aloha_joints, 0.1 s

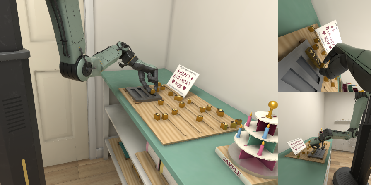R joints -20 5 94 -52 -84 34, 561 -12 55, -11 -53 -84, 91 -40 13, 6, tips 21 39 148, 21 75 150, 9 54 75, -13 51 67. Torso joints 716. Base. Camera -246 -674 452, 68 63 -38, 70 -71 6
[-0.354, 0.080, 1.644, -0.900, -1.464, 0.592, 0.06, 0.021, 0.039, 0.148, 0.021, 0.075, 0.150, 0.009, 0.054, 0.075, -0.013, 0.051, 0.067, 0.716, 0.000, 0.000, 0.000]

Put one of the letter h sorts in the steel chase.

[-0.354, 0.076, 1.645, -0.899, -1.456, 0.588, 0.00, 0.022, 0.048, 0.146, 0.022, 0.066, 0.147, 0.009, 0.054, 0.075, -0.013, 0.051, 0.067, 0.716, 0.000, 0.000, 0.000]
